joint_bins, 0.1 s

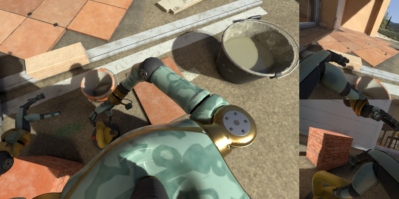R joints 85 -14 18 63 -112 53 65, 299 116 146, -49 42 -76, 24 91 34, 52, tips 13 7 105, 18 71 106, 3 71 105. L joints 139 41 -24 125 -69 58 67, 397 230 292, 36 -79 -49, -91 -40 -2, 81, tips 13 10 103, 18 -89 104, 3 -89 105. Torso joints 25. Camera 103 -23 739, 32 -16 -93, -44 -90 0

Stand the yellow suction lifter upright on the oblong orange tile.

125 126 129 127 130 125 125 151 128 131 128 128 127 128 128 125 128 128 128 128 128 128 128 128 255 128 128 128 128 128 128 128 128 128 128
